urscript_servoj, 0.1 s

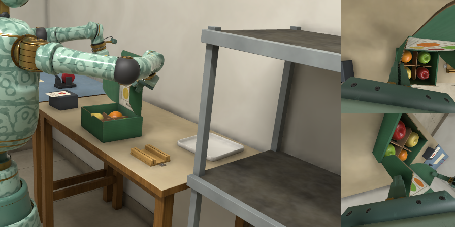R joints 91 62 -88 97 -81 62 -21, 540 -230 1034, 25 64 -73, -55 71 44, 0. L joints 91 16 -76 87 105 -110 85, 559 23 1050, 29 -10 -95, -32 -95 1, 3. Torso joints 335. Base. Camera -592 -1501 1472, 69 65 -30, 70 -71 8
servoj([1.5951, 1.0832, -1.5314, 1.6955, -1.4191, 1.0779, -0.3612]) # right
rq_move(255) # right
servoj([1.5923, 0.2769, -1.3248, 1.5118, 1.8353, -1.9127, 1.4806]) # left
rq_move(247) # left
set_torso([0.335])
set_base([0.000, 0.000, 0.0000])

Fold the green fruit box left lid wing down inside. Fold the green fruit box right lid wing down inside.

servoj([1.5947, 1.0774, -1.5310, 1.7079, -1.4232, 1.0698, -0.3436]) # right
servoj([1.6142, 0.2537, -1.3511, 1.4941, 1.8516, -1.9267, 1.5773]) # left
rq_move(242) # left
set_base([0.000, 0.000, 0.0001])
